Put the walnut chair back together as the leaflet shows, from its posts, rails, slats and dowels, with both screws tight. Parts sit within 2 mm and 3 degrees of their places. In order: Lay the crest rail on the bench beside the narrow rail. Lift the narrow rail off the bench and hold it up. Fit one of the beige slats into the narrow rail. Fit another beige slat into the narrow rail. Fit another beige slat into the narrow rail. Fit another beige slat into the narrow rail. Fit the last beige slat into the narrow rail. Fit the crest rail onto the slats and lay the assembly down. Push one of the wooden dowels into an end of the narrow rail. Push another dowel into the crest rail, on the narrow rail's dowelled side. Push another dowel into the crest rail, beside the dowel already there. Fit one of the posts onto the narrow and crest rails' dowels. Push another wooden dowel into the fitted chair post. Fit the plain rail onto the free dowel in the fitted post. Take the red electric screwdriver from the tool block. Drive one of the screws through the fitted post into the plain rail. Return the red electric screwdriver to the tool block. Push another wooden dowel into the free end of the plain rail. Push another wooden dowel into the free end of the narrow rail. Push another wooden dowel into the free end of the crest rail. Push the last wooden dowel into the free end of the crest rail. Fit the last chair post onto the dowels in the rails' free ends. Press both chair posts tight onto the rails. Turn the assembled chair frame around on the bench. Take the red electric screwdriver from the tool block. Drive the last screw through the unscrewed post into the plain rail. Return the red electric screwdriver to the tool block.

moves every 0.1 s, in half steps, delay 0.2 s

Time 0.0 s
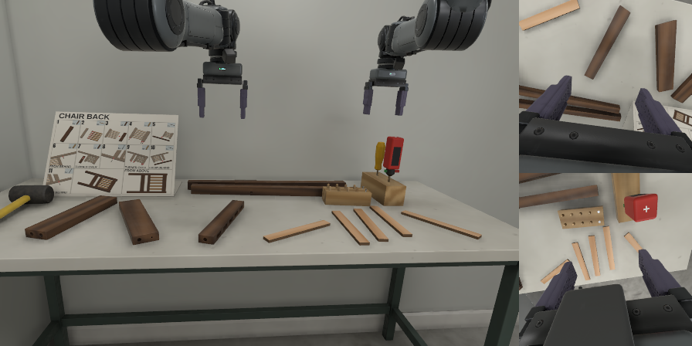C514 R595513492500600500600500510094e584465402 L476516452500600500400500491094e459475364

hold
B504502495
B514507482
B527513465
B539517450
B548520440
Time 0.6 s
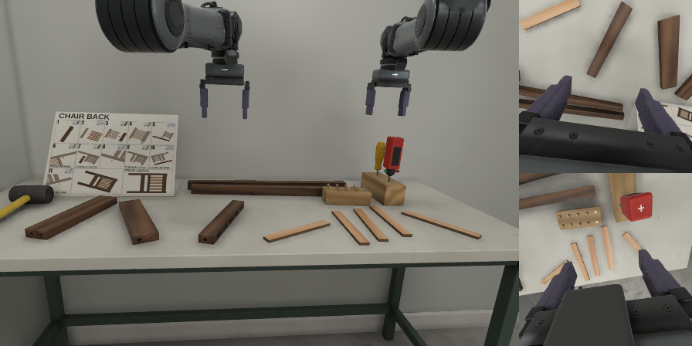C514 R599513492500600500600500506094e584465403 L478517457500600500400500494094e458475368

B552522435
B551522436
B545520442
B536516453
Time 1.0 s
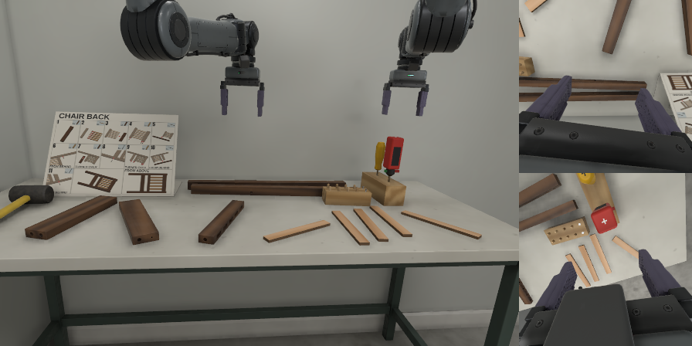C514 R614512496500600500599500487094e583465410 L489516484500600500401500513094e453475397

B525511467
B511505485
hold
hold
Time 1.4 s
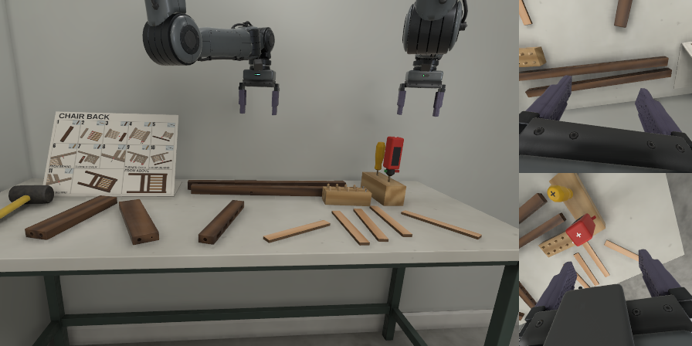C514 R625512497500600500597500475094e584465416 L500516501500600500403500525094e453475422

hold
hold
hold
hold
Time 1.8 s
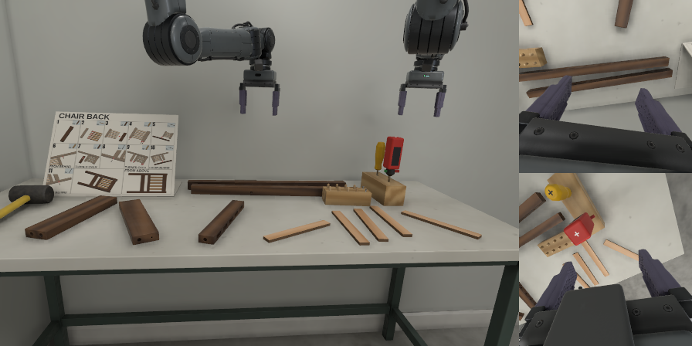C514 R625513496500600500597500475094e584465416 L500516500500600500403500525094e454475423

R506514482501490502460 L500500500500500500490
R510530462503480500460
R514546446506470500460
R517552438506464500500
R519556431506462500500
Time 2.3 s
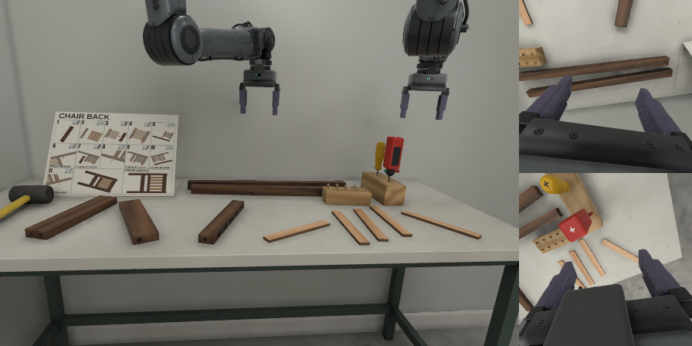C514 R626516492500600501598501482094e583467413 L500516500500600500403500525091e454475423

R518558429506462500467
R518558429507460502500
R519558431507460502500
R519558431506460500500
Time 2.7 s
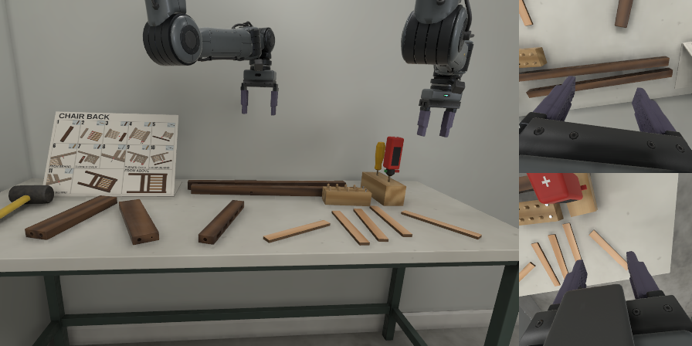C514 R630528478498600505599501511054e578472402 L500516500500600500403500525084e454475423

R518558429504462502500
R518556429504462502500
R518552435506464500500
R515542447506472500500
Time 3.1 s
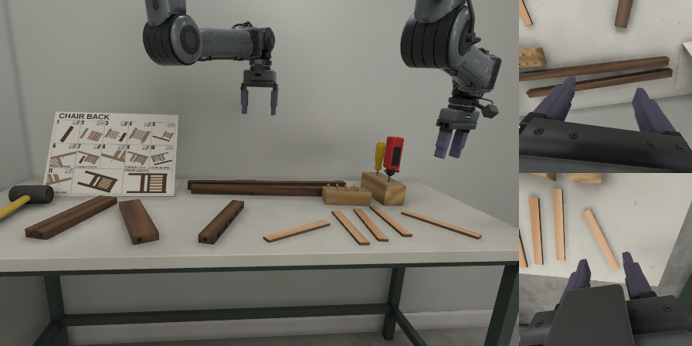C514 R634541462495599509591501540050e576474394 L500516500500600500403500525084e454475423

R510530462504480502500
R504516480501490502500
R500504494500496500500
R500500500
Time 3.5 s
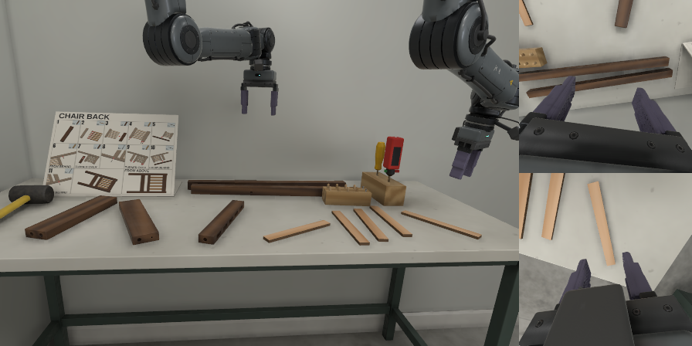C514 R637550450491599511580500560050e578475389 L500516500500600500403500525084e454475423

hold
hold
R500508500e500510500 L500508500e500508500
R500524500e500524500 L500524500e500524500
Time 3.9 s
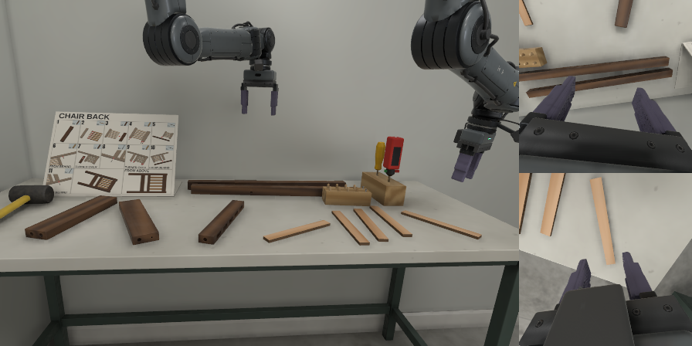C514 R638551450491599511579500561050e578475389 L500516500500600500403500525084e453475423

R500540500e500538500 L500540500e500538500
R500550500e503542497 L500550500e500542500
R500550500e503542497 L500550500e499542498
R500544500e502540499 L500544500e499540498
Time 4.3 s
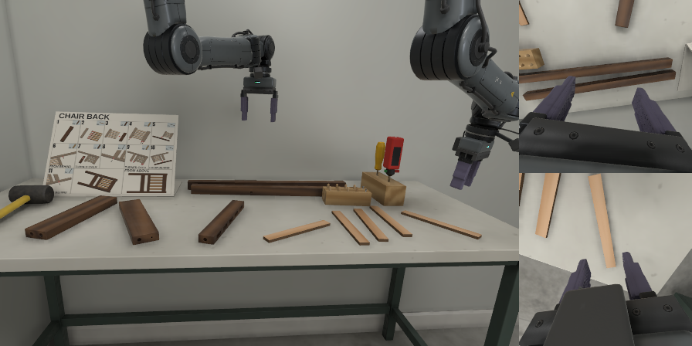C514 R638557450491599511579500561050e578479389 L500523500500600500403500525084e453480423

R498540501e500540500 L500540500e500540500
R501538502e500540500 L500538500e500540500
R500538500e500540500 L500540500e500540500
R500532500e496540501 L500532500e501540502
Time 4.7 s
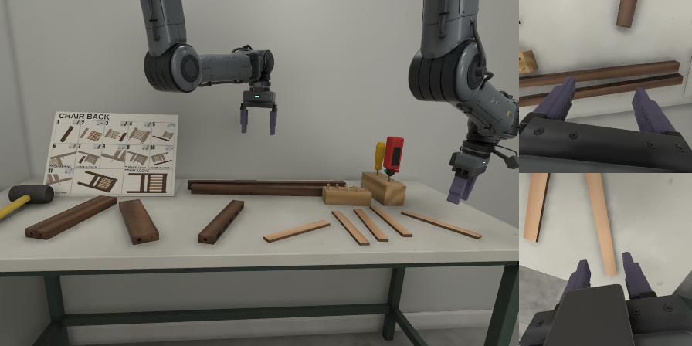C514 R637567450491599511579500561050e579489388 L500533500500600500403500525084e453489423

R500518500e493534504 L500518500e501532502
hold
hold
hold
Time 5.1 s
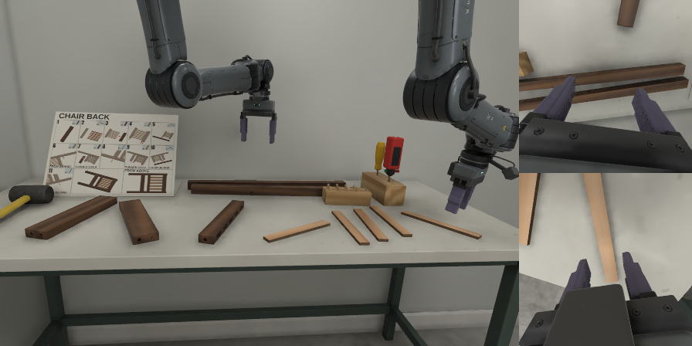C514 R638573450491599511579500561050e578497389 L500539500500600500403500525084e453497423

hold
hold
hold
Le509500495
Le516498491
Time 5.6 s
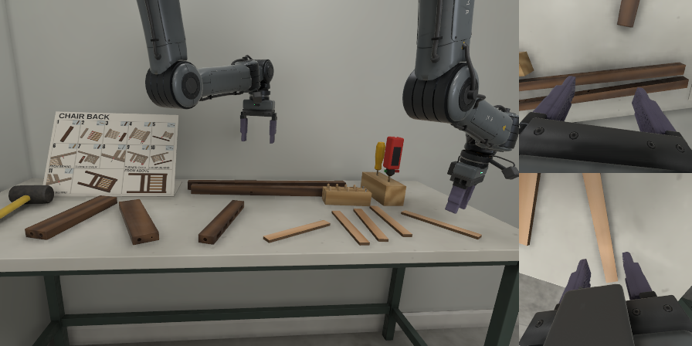C514 R638573450491599511579500561050e578497389 L500538500500600500403500525084e454497423

hold
L496502498e513500494
L478510490e503504479
L458520478
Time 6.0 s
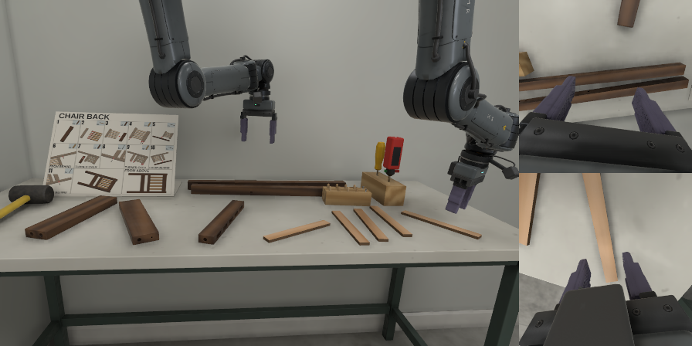C514 R638573450491599511579500561050e578497389 L500539500500600500403500525084e456497422

L433532468500498500500
L419536461
L415538457500498500500
L415540457
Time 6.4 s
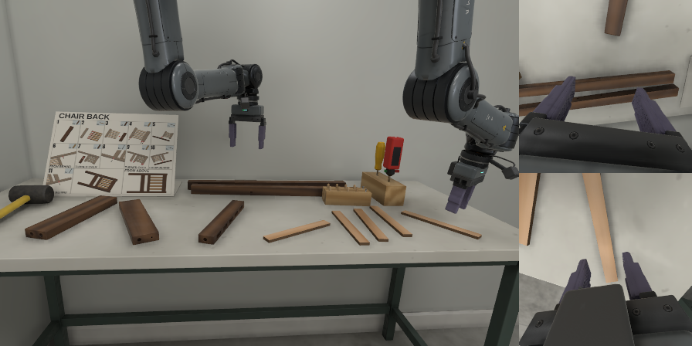C514 R638573450491599511579500561050e578497389 L489544494500600500403500524084e453498414

L414540458500498500500
L414538458
L414538458500498503500
L415538457500496503500
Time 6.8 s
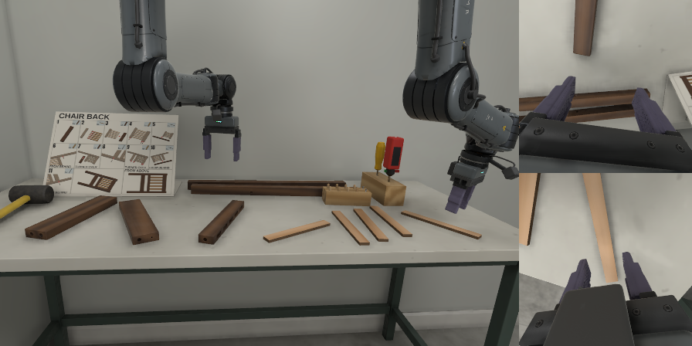C514 R638573450491599511579500561050e578497389 L470552485501600500403501523084e447498400

L414536458
L414536455
L414532455500498500500
L413528454
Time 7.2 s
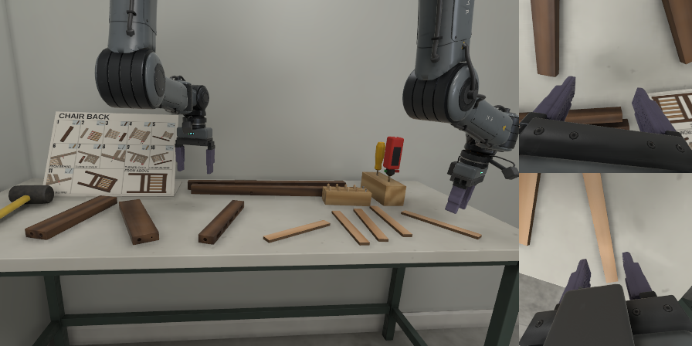C514 R638573450491599511579500561050e578497389 L451560476500600500402500521084e445496388

L413526451
L413524451
L413520451e516496494
L413518451e504500502
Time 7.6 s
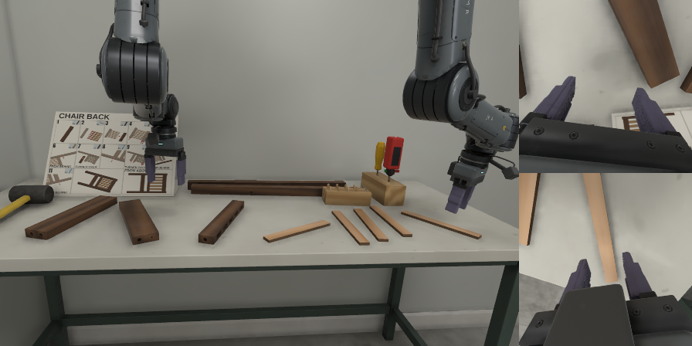C514 R638573450491599511579500561050e578497389 L431567465500600500402500521084e450494381

L412514449e492504507
L410512448e491504511
L410512448500498500500
L413512448
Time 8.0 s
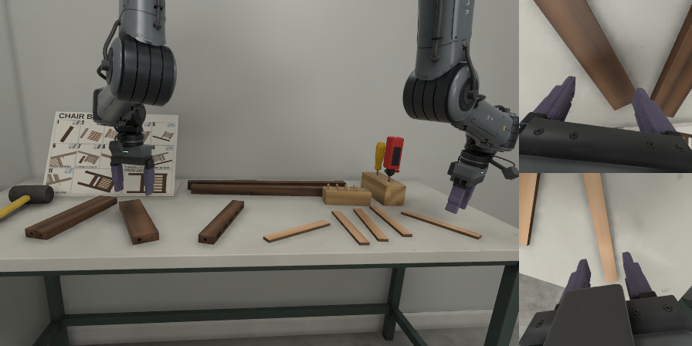C514 R638573450491599511579500561050e578497389 L412570454500600500402500521084e452494381

L413510448
L412508447
L412508449
L416510451
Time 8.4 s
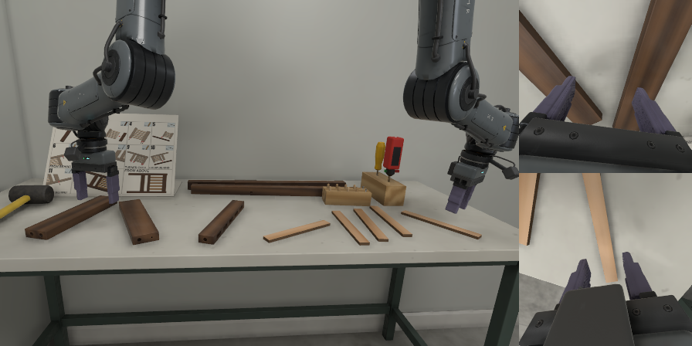C514 R638573450491599511579500561050e578497389 L392573442500600500402500520084e449495384

L432508461
L453504469
L476502484
hold
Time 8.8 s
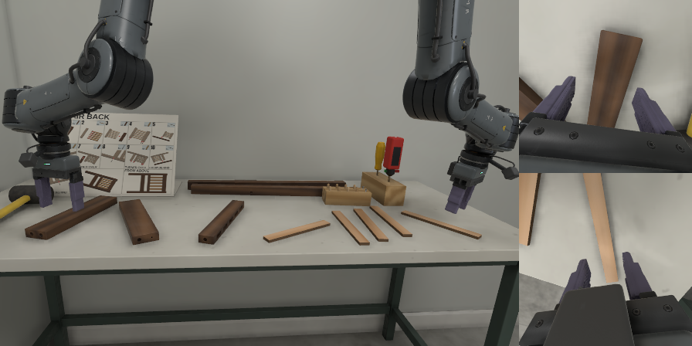C514 R637573450491599511579500561050e578497389 L376575433500600500402500520084e439495386

hold
hold
hold
hold
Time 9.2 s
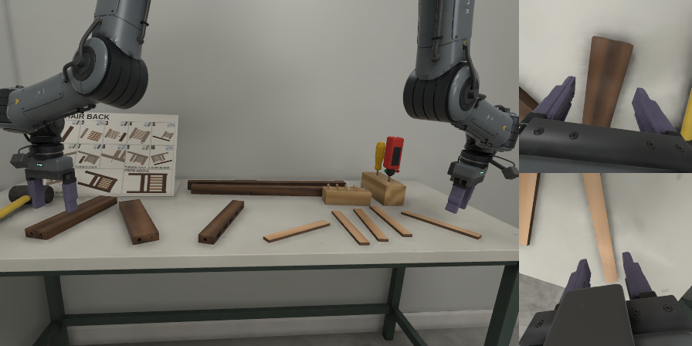C514 R638573450491599511579500561050e578497389 L374575432500600500402500520084e437495385

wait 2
L500500497
hold
L500500500
hold
L502504511
L506510532
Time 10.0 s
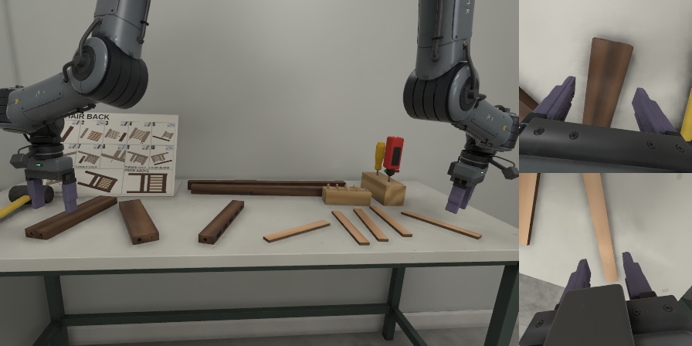C514 R638573450491599511579500561050e578497389 L374575431500600500402500520084e437495385

L512514553
L513518568
L511524562
L508532543
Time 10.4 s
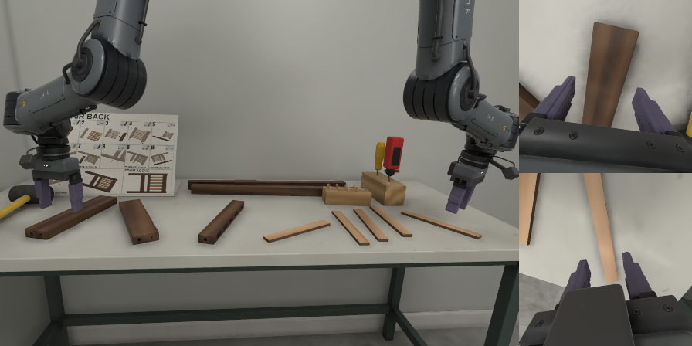C514 R638573450491599511579500561050e578497389 L375577438500600500402500520084e436495387

L505536522
L502536506
L500526500
hold
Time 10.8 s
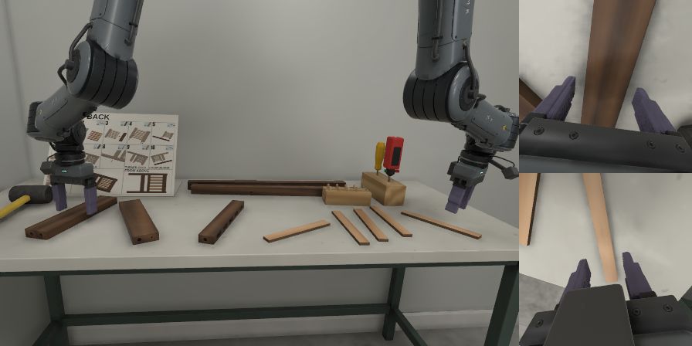C514 R638573450491599511579500561050e578497389 L377584448500600500402500520084e431495390

L500502500
hold
L500500500500500500460
L500500500500500500460
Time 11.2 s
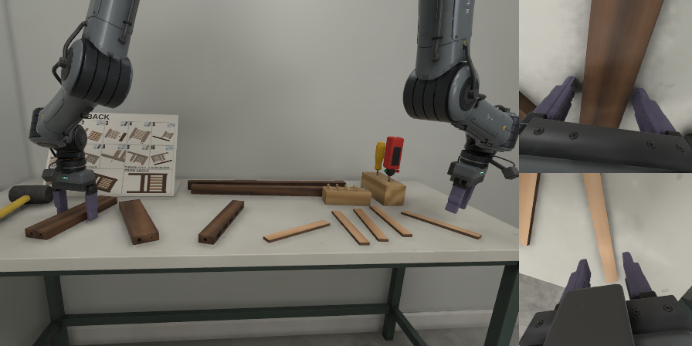C514 R638573450491599511579500561050e578497389 L377587448500600500402500520084e429495390

L500500500500500500460
hold
L500498500500500500460
L500498500500500500490
L498500501500500500490
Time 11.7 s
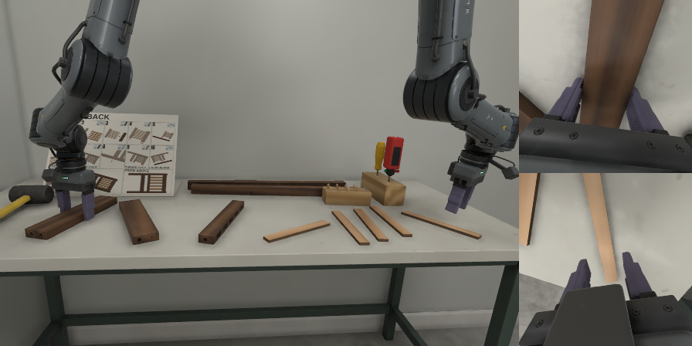C514 R638573450491599511579500561050e578497389 L377587448500600500402500520060e429495390

L498500501500500500490
hold
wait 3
L501472502
L507446502
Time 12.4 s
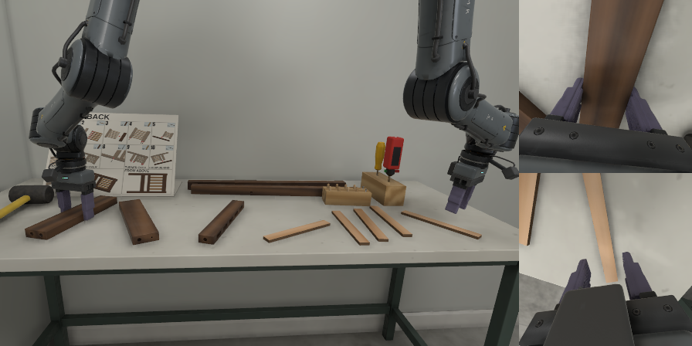C514 R638573450491599511579500561050e578497389 L377587448500600500402500520060e429495390

L536446506
L569460509500502500500
L594478514
L602492515
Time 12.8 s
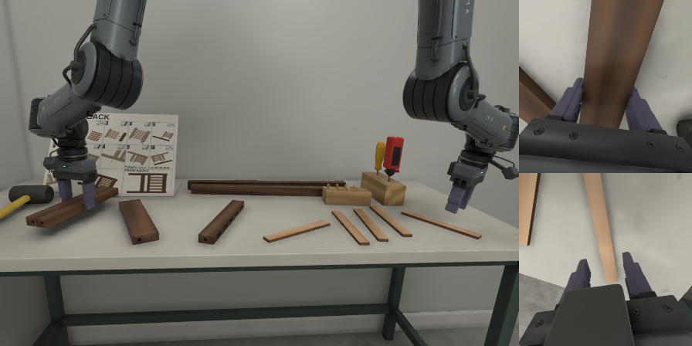C514 R637573450491599511579500561050e578497389 L381579448500600500402500520060e435496390

L605500515
L605500515500502500500
L605500515
L604500516
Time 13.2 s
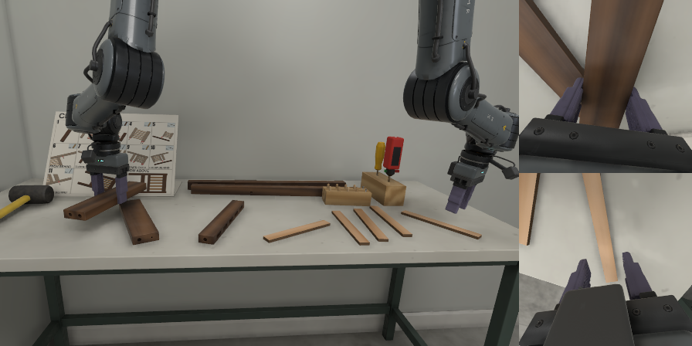C514 R638573450491599511579500561050e578497389 L402576451500600500402500520060e446494382

L604500516502502499500
L605500518
L607500517
L607498517500502500500
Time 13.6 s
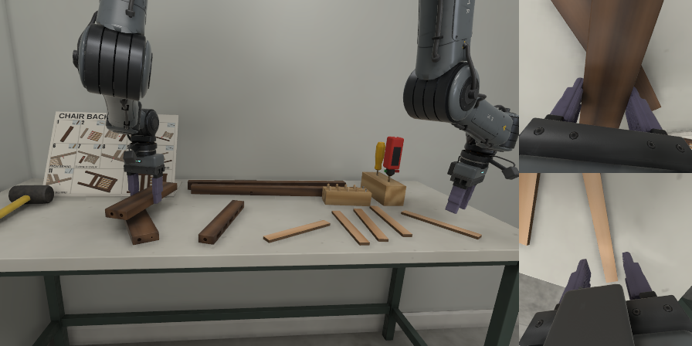C514 R638573450491599511579500561050e578497389 L426576455499600500402499522060e444491374

L605498515
L605498515
L605500515500502497500
L607500517
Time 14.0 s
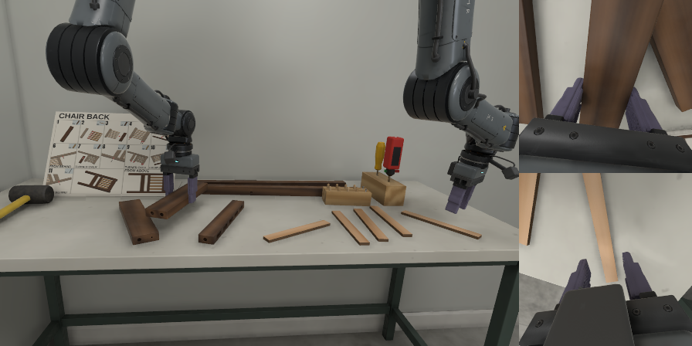C514 R638573450491599511579500561050e578497389 L449576458499600500403499522060e435491375

L607498517
L605498515500502500500
L605498515
L604498516
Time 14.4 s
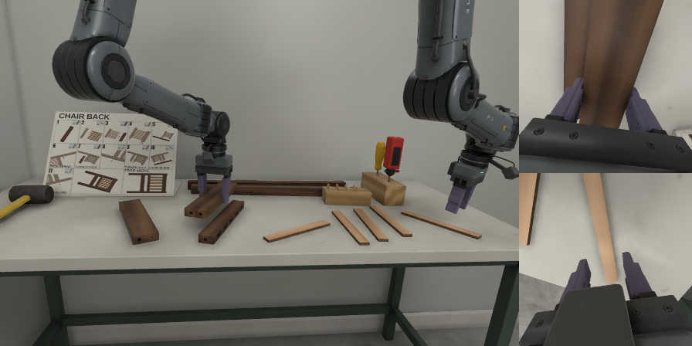C514 R638573450491599511579500561050e578497389 L472576461500600500403500523060e432494385

L607498517499502498500
L601504516
L574530510
L542554506
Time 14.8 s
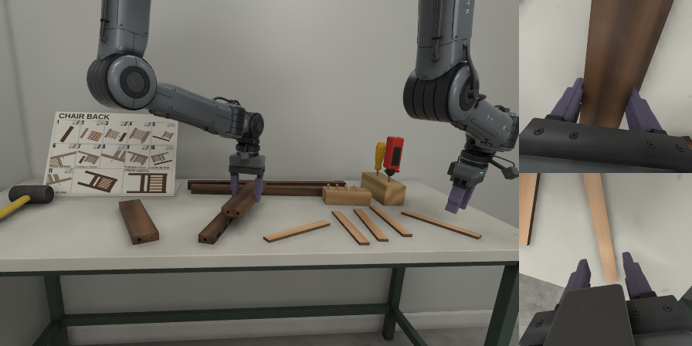C514 R638573450491599511579500561050e578497389 L495576465500600500403500524060e438498399

L517552501
L503534500
L500514500
hold
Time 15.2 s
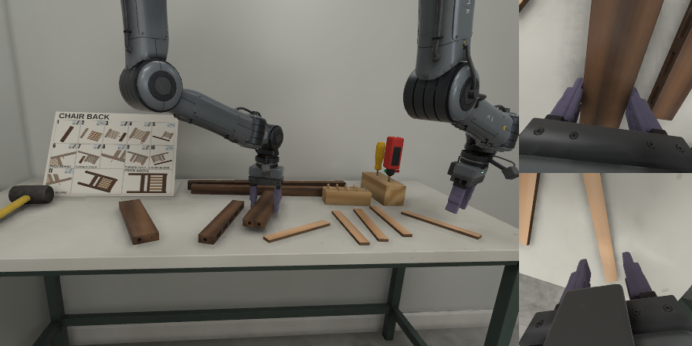C514 R638573450491599511579500561050e578497389 L507585466500600499403500525060e447499407

hold
L500502500500502500516
hold
hold
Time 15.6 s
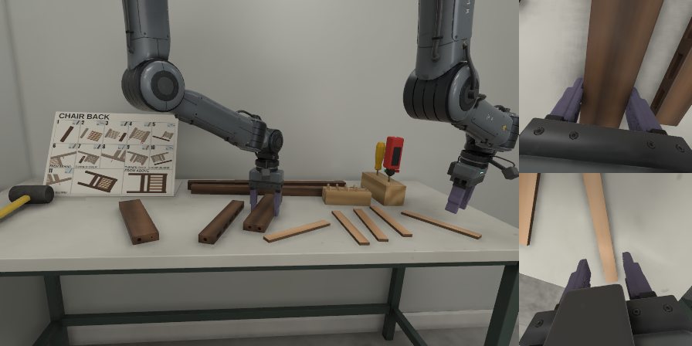C514 R638573450491599511579500561050e578497389 L507587466500600500403500525060e447499407

hold
hold
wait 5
L500496500
L500474500
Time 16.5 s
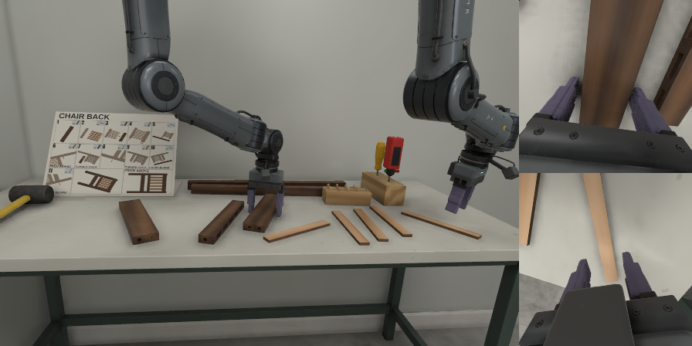C514 R638573450491599511579500561050e578497389 L507587466500600500403500525076e447499407

L499450498500500500488
L493426495
L485416486
L465438462500498500500
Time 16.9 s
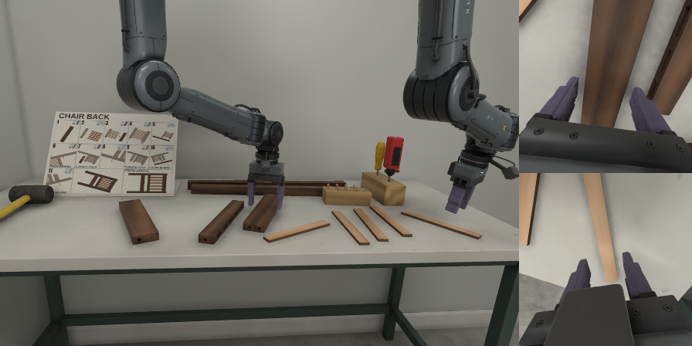C514 R638573450491599511579500561050e578497389 L507580466500600500403500525076e445499406

L444470438
L432492424
L429500424
L430500425
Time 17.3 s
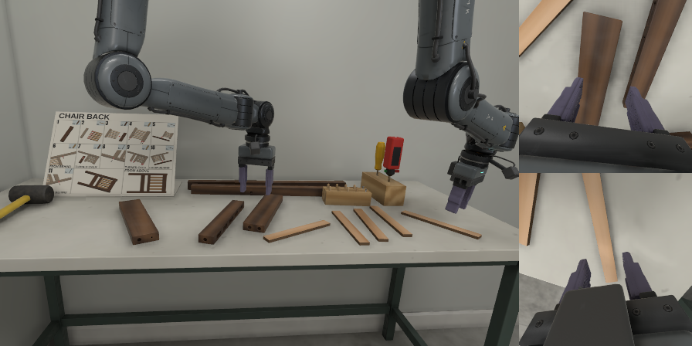C514 R638573450491599511579500561050e578497389 L497568456500600500403500525064e434497397

L432502424500498500500
L433508428
L440518436
L459530456
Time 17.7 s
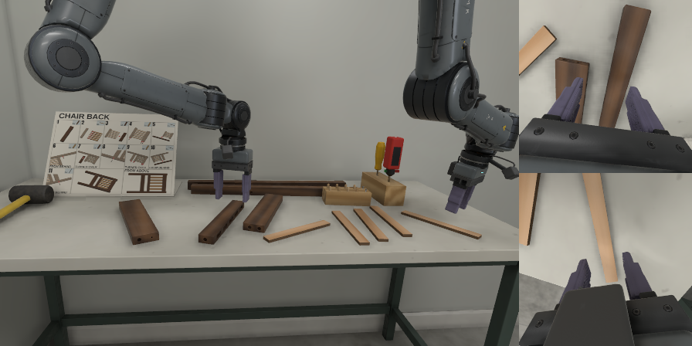C514 R638573450491599511579500561050e578497389 L482569440500600500403500524064e419490383

L480538477
R501500502 L495528494
hold
hold
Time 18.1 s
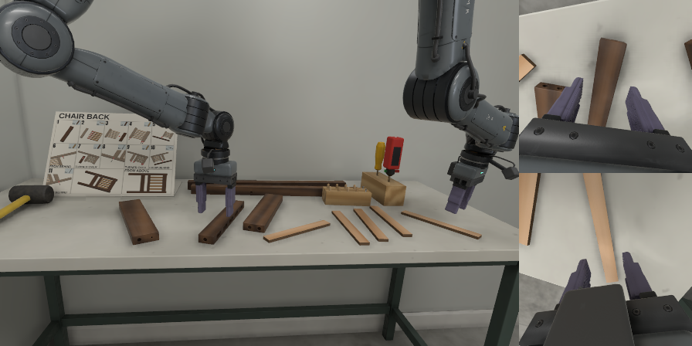C514 R638573450491599511579500561050e578497389 L475575432500600500403500524064e413485375

hold
L507504526
L513510555
L519514574
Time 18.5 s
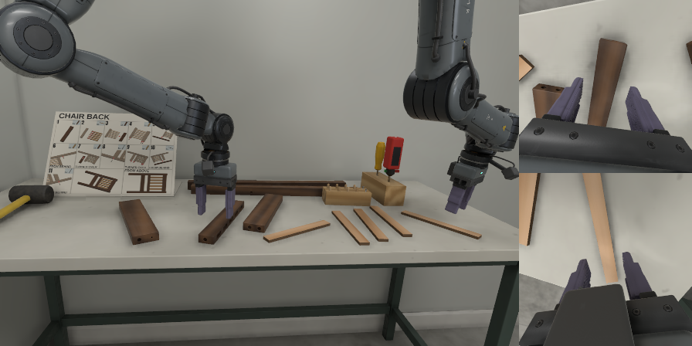C514 R637573450491599511579500561050e578497389 L475576432500600500403500524064e413485375

L517518572
L511528546
L503534519
L500522503
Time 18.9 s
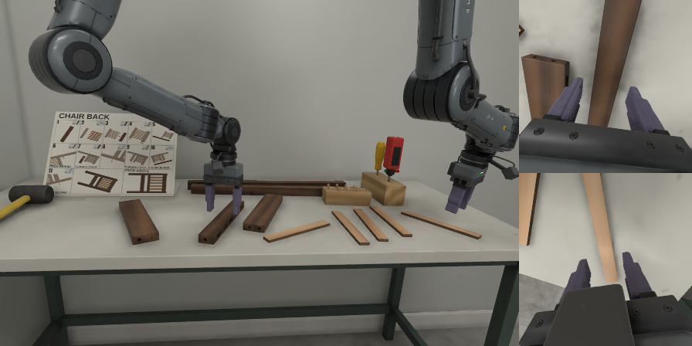C514 R638573450491599511579500561050e578497389 L478579447500600500403500524064e424491381

hold
L501500502
L500500500501500502460
L500500500501500502460
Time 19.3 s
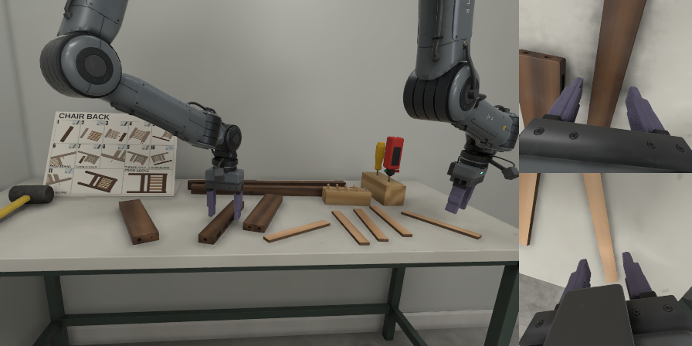C514 R638573450491599511579500561050e578497389 L478583448500600500403500524064e426492383

L498500501500500500460
L500500500
L502500499500500500460
L500500500500500500460
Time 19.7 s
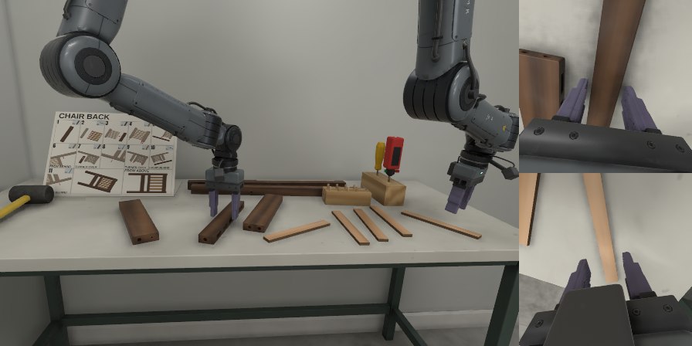C514 R638573450491599511579500561050e578497389 L478583448500600500403500524044e426492384

hold
hold
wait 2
L500472500
L501442502
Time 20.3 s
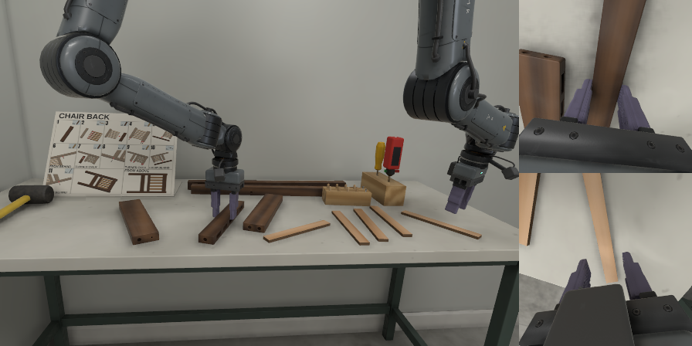C514 R638573450491599511579500561050e578497389 L478583448500600500403500524039e426492384

L508422506499500498500
L518416511498500494500
L531438521498502491500
L536472524497502490500
